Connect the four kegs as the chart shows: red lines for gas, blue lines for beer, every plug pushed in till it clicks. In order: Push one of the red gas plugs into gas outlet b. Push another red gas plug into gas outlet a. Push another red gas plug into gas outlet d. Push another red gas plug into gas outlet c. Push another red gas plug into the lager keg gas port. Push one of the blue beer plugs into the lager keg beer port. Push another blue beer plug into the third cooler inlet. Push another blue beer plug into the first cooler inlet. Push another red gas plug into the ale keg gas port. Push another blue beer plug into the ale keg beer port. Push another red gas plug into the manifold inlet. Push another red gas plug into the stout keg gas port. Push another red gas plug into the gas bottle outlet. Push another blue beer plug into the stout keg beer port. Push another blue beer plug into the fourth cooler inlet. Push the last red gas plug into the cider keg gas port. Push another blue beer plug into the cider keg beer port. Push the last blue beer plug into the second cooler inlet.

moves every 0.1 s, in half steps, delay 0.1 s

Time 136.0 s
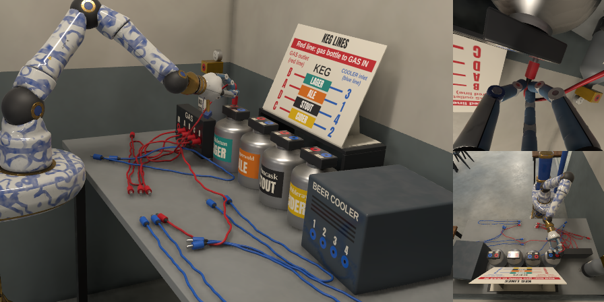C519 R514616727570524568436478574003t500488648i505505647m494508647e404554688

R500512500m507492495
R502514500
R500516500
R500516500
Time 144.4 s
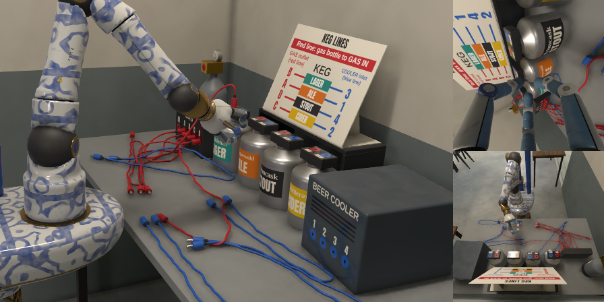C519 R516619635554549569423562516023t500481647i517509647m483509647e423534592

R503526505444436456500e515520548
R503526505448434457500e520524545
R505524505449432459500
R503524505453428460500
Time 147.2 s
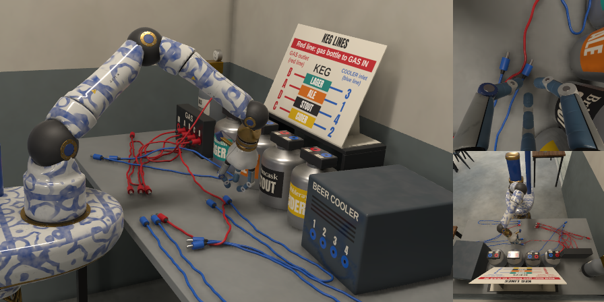C519 R518663639485592537593500537023t500481647i517509647m483509647e456565620

R500556500
R500544498
R500532500
R500524500
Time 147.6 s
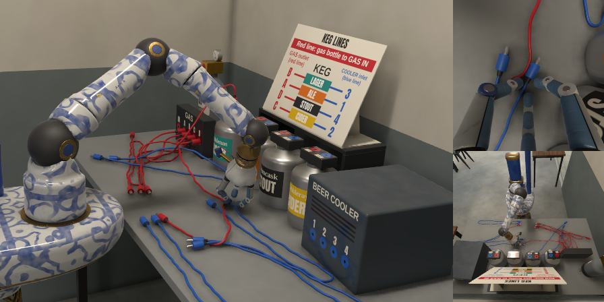C519 R518675639484592537592501538023t500481647i517509647m483509647e460571622

R500518500
R500514500
R498512502m496502503
Rm493502504
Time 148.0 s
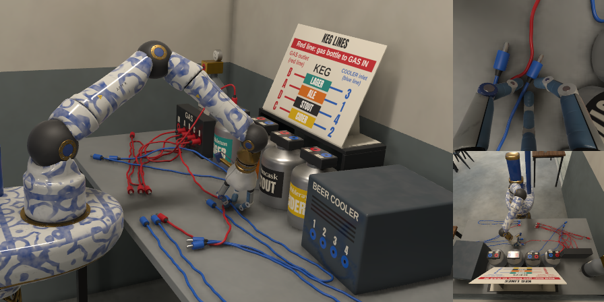C519 R518677639485592537593500538019t500481647i517509647m488508644e461573622

Rm492503504
Rm491503505
Rm489503505
Rt500502500i497499500m494501504
Rt500504500i496498500m498499503
Ri495498500
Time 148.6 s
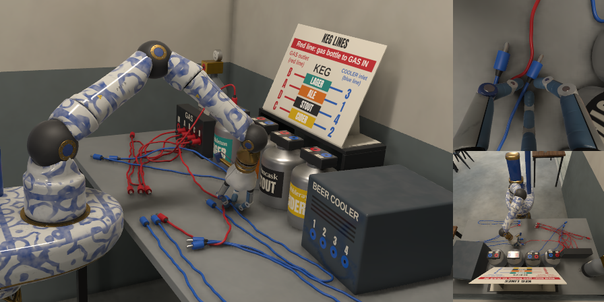C519 R518677639485592537593500538018t500481646i517509647m489508644e461573622

Rt500504501i496498500m499499503
Rt500504501i496497500m499499503
Rt500504500i496497500m500498502
Rt500506500i495497500m501498502
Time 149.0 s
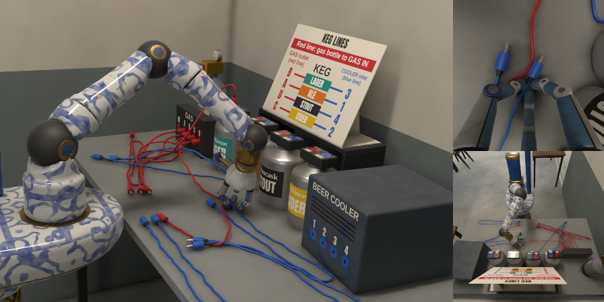C519 R518677639484592537592501538009t500486647i511507647m492506645e461573622

Ri495497499m502497501
Rt500507499i494496499m500498501
Rt500502498i494496499m498499500
Ri494496499
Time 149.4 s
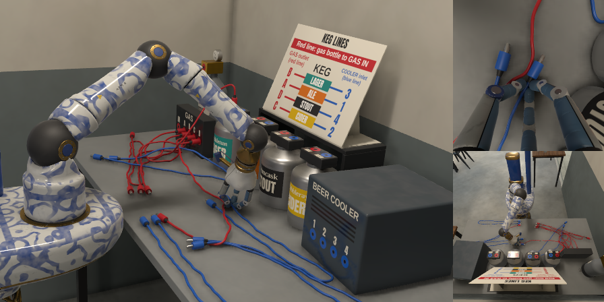C519 R518677639484592537593501538005t500487648i508506648m493506647e461573622

Ri493495498
Rt500503499i497497498m500499500
Rt500507497i493495495m504497498
Rt500510496i489492492m508494496
